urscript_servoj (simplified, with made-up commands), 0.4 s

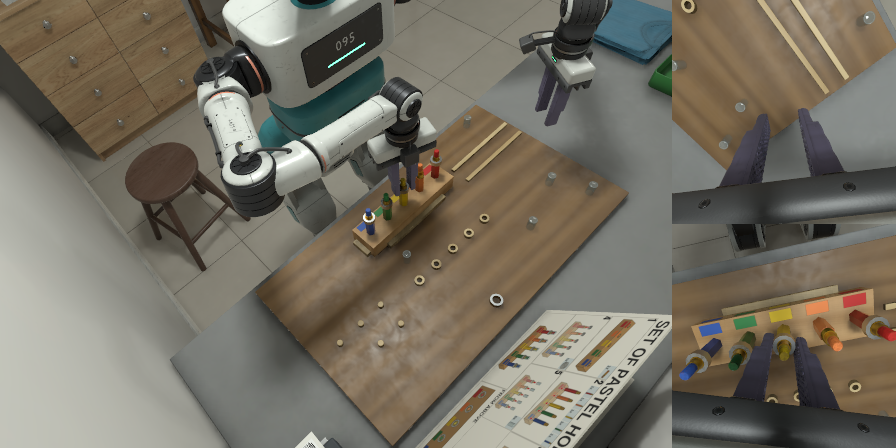R joints 100 22 -96 114 -83 84 108, 354 -37 126, 0 1 -100, 28 96 1, 26. L joints 97 59 -87 103 96 -98 -72, 453 300 174, 0 0 -100, -90 45 0, 36. Torso joints 339. Base. Camera 809 -448 970, -48 24 -84, 62 77 -14
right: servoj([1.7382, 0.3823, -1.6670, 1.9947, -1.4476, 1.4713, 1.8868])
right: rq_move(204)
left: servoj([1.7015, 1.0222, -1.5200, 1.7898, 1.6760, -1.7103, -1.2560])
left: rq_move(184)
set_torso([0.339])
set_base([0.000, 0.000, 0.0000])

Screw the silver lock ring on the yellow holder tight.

right: servoj([1.7386, 0.3772, -1.6680, 1.9861, -1.4404, 1.4766, 1.9069])
right: rq_move(180)
set_base([0.000, 0.000, -0.0002])
